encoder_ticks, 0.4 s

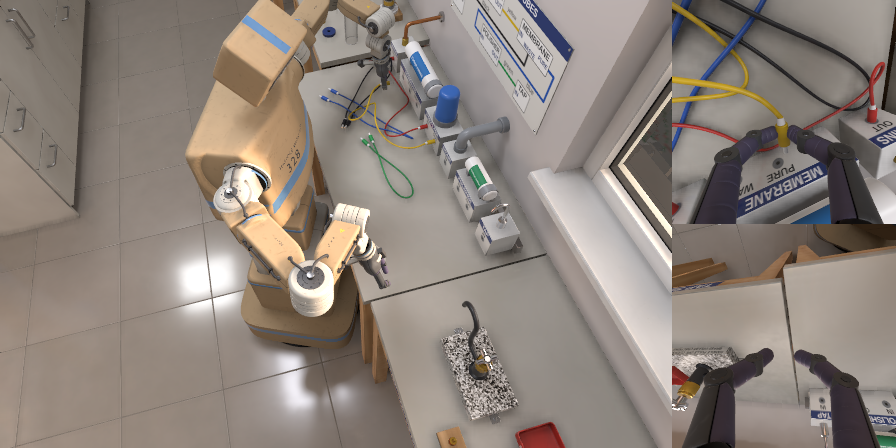R joints 98 47 -102 130 -78 -23 68, 386 -274 129, 38 1 -92, -24 97 -9, 23, tips 0 -20 146, 0 20 147. L joints 116 82 -129 113 -78 -18 38, 288 553 88, 9 26 -96, -14 96 25, 7, tips 0 10 144, 0 -13 145. Torso joints 503. Base. Camera 416 -836 1328, -14 51 -85, 98 17 -6
3162,2579,891,3532,1156,1784,2817,23,0,-20,146,0,20,147,3367,2977,582,3338,1155,1841,2482,7,0,10,144,0,-13,145,503,0,0,2048

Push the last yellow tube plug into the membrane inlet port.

3162,2579,891,3532,1156,1784,2817,24,0,-20,146,0,20,147,3239,2836,560,3057,1222,1916,2490,0,0,-21,124,0,33,111,503,0,0,2048
